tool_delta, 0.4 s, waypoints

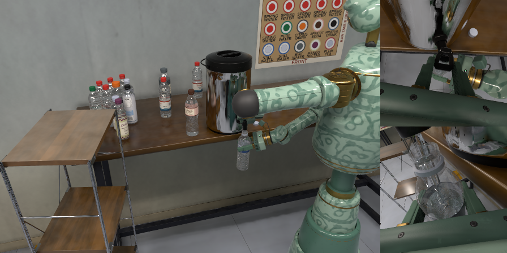R 223 833 1342, -94 32 9, 10 0 100, 56. L 239 672 1307, -4 72 69, 100 -1 6, 32. Base. Camera 1839, -1 47 88, 100 3 0

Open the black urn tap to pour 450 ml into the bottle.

R501501500500500500498 L500500500500500500498 B500500500
